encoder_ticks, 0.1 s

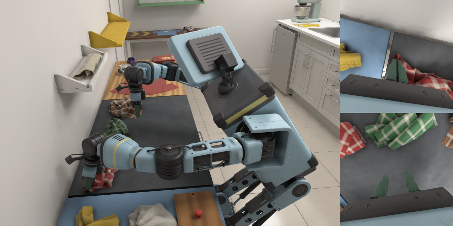R joints 135 38 -82 94 99 -104 58, 541 -198 956, 0 -1 -100, 0 -100 1, 42. L joints 124 16 -90 49 -99 76 -146, 743 173 825, 28 0 -96, 0 -100 0, 2. Torso joints 294. Base. Camera 436 1058 1600, -4 -88 -46, -100 7 -4
3584,2475,1114,3113,3179,859,2704,42,3455,2229,1029,2601,917,2916,387,2,294,0,0,2048

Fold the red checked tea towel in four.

3584,2475,1114,3114,3179,859,2704,42,3463,2232,1029,2611,918,2925,393,4,294,0,0,2048
